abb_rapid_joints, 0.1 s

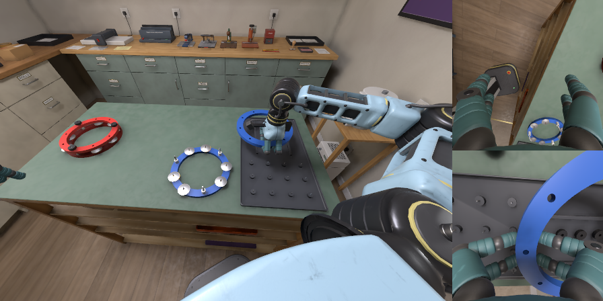R joints 103 83 -103 122 -91 88 -116, 398 -345 70, 4 -2 -100, 90 -44 5, 19, tips 19 -17 107, 19 19 108, -19 18 108, -19 -17 107. L joints 125 70 -107 104 -75 102 21, 437 342 199, 0 0 -100, 98 -21 0, 112, tips 19 66 131, 19 -66 131, -19 -66 131, -19 66 131. Torso joints 679. Base. Head -26 49. Camera 122 -35 496, 59 -29 -76, -44 -90 0
T_ROB_R: MoveAbsJ [102.8,83.3,-102.8,121.6,-91.4,87.9,-115.5], vmax, fine, tool0;
T_ROB_R: g_MoveTo 19.2;
T_ROB_R: Set_thumb [18.6,-16.7,106.8];
T_ROB_R: Set_index [18.6,18.7,108.1];
T_ROB_R: Set_middle [-18.6,18.1,108.2];
T_ROB_R: Set_ring [-18.6,-17.1,107.5];
T_ROB_L: MoveAbsJ [124.6,69.8,-107.2,103.8,-75.1,102.2,21.5], vmax, fine, tool0;
T_ROB_L: g_MoveTo 111.7;
T_ROB_L: Set_thumb [18.6,66.1,131.0];
T_ROB_L: Set_index [18.6,-66.1,131.0];
T_ROB_L: Set_middle [-18.6,-66.1,131.0];
T_ROB_L: Set_ring [-18.6,66.1,131.0];
Set_torso [679.5];
Set_base [0.0,0.0,0.0];
Set_head [-26.3,49.1];

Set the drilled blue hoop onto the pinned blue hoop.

T_ROB_R: MoveAbsJ [104.2,69.1,-104.6,125.5,-89.5,86.0,-89.8], vmax, fine, tool0;
T_ROB_R: g_MoveTo 4.3;
T_ROB_R: Set_thumb [18.6,-4.5,98.2];
T_ROB_R: Set_index [18.6,-2.3,90.2];
T_ROB_R: Set_middle [-18.6,-2.9,90.1];
T_ROB_R: Set_ring [-18.6,2.8,91.1];
T_ROB_L: MoveAbsJ [124.5,69.9,-107.2,104.0,-75.1,102.0,21.5], vmax, fine, tool0;
Set_torso [680.5];
